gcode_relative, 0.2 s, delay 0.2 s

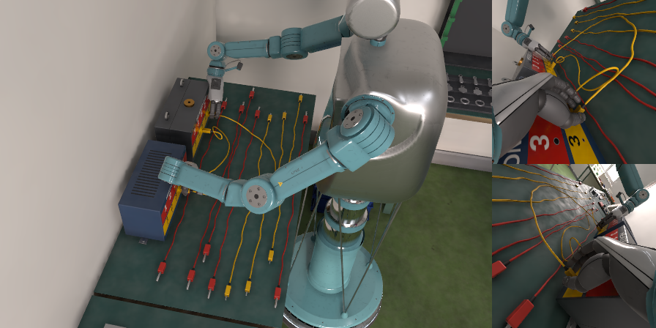R 525 -256 826, 12 1 -99, -15 99 0, 21, tips 15 29 124, 24 65 125, 6 65 125. L 524 120 826, 12 -1 -99, 8 100 0, 21, tips 15 -29 124, 24 -66 125, 6 -65 125. Base. Camera 181 1093 2048, 11 -67 -73, -98 -19 3

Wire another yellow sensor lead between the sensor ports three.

T1 G91 G1 X-2.6 Y0.1 Z5.0 A0.0 B-0.3 C-1.0 S19.0
T2 G91 G1 X-4.0 Y-0.1 Z8.1 A0.0 B-0.3 C1.0 S19.6
